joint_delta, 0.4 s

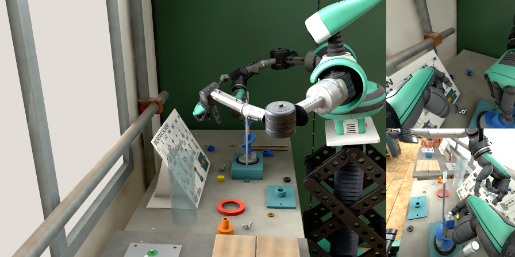R joints 95 42 -92 108 117 -49 1, 390 38 235, -44 22 -87, 44 90 1, 14, tips 15 27 124, 15 67 125, 7 45 65, -10 42 58, -21 41 52. L joints 78 56 -68 100 104 -54 14, 520 99 250, -27 -46 -84, -85 53 -2, 26, tips 15 -18 125, 15 -75 126, 6 -43 74, -10 -40 66, -21 -39 60. Torso joints 243. Base. Camera 146 1784 795, 25 -91 -32, -97 -25 -5

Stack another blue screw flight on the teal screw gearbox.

R460496485491474527478486t502508498i501493498m500500500r500500500l501500500 L500500500500500500500499t500501500i500500500m500500500r500500500l500500500 B500500500
